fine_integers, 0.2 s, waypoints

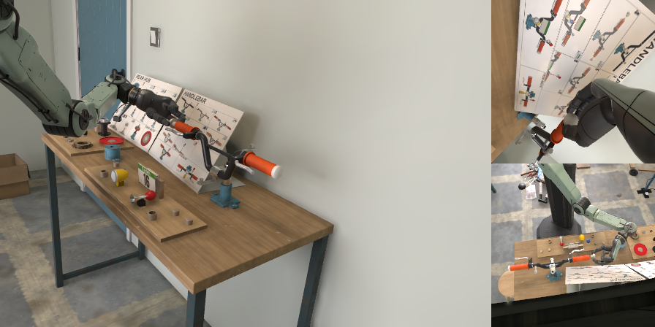R 412 507 192, 50 -84 -19, 83 53 -16, 24, tips 22 33 148, 30 76 150, 7 76 149, -13 52 67. Base. Camera 453 -724 498, 17 93 -33, 98 -14 11
41151,50693,19205,7777,16763,-8574,2404,2185,3267,14829,3027,7582,14983,702,7581,14925,-1339,5157,6738,0,0,0

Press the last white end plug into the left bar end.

41500,50468,19297,7769,16780,-8565,909,2358,6455,13729,2783,5843,14388,674,6054,14239,-1334,5072,6794,6,0,-11
